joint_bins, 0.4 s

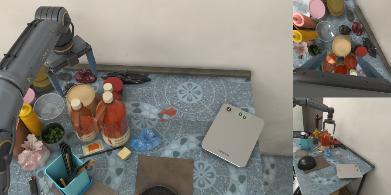R joints -40 34 67 -5 82 130, 607 413 184, 0 -10 -99, 100 0 0, 128. Torso joints 523. Camera 378 -247 1090, 34 42 -84, 76 -65 -2

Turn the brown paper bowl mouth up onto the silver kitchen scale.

127 129 134 128 121 129 255 128
